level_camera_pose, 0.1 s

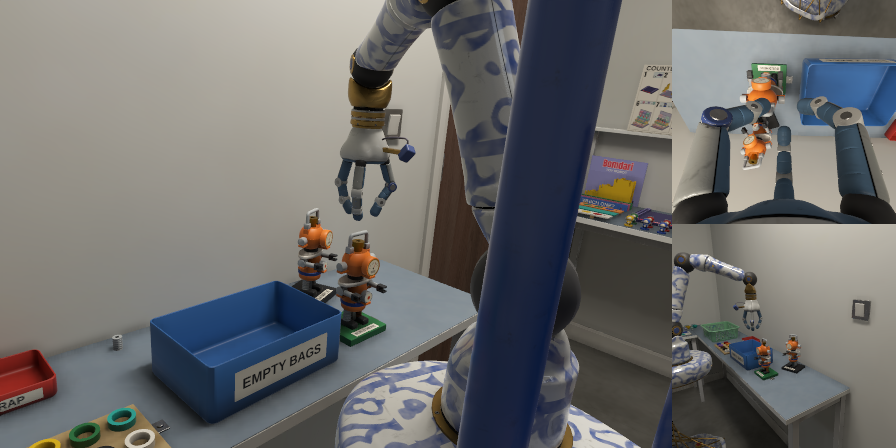R 60 225 873, 1 100 0, -96 1 -29, 36, tips 0 -26 147, 22 13 147, -22 13 147. Base. Camera 1305, 2 28 96, 100 -6 0
R515556468501600500404501471036t500500500i500500500m500500500 B500500500

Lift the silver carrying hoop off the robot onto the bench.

R518557476501600500404501473036
